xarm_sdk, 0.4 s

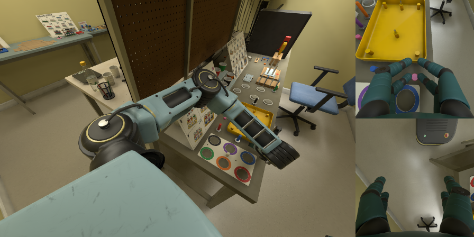R 379 -238 142, 0 0 -100, 0 100 0, 112, tips 19 -66 131, 19 66 131, -19 66 131, -19 -66 131. L 583 81 58, 63 25 -73, 37 -93 0, 10, tips 19 13 131, 19 -13 131, -19 -13 131, -19 14 131. Base. Head 55 48. Camera 99 63 566, 38 55 -74, 82 -57 0
right.set_servo_cartesian([378.6, -238.0, 142.5, 179.9, -0.1, 179.9])
right.set_gripper_position(850)
right.move_thumb(18.6, -65.9, 131.2)
right.move_index(18.6, 65.7, 131.2)
right.move_middle(-18.6, 65.7, 131.2)
right.move_ring(-18.6, -65.7, 131.2)
left.set_servo_cartesian([582.7, 81.3, 58.2, -180.0, -42.8, 21.9])
left.set_gripper_position(74)
left.move_thumb(18.6, 13.0, 131.0)
left.move_index(18.6, -13.0, 130.9)
left.move_middle(-18.6, -13.5, 131.0)
left.move_ring(-18.6, 13.5, 131.4)
base.move(0.0, 0.0, 0.0)
head.move(55.0, 48.0)

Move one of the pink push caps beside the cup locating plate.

right.set_servo_cartesian([378.6, -237.9, 142.5, 180.0, -0.2, 179.9])
left.set_servo_cartesian([583.3, 82.9, 58.1, -180.0, -42.8, 21.9])
left.set_gripper_position(75)
left.move_index(18.6, -13.2, 131.0)
left.move_middle(-18.6, -3.8, 126.5)
left.move_ring(-18.6, 4.3, 127.8)
base.move(-0.1, 0.0, 0.0)
head.move(54.9, 47.9)
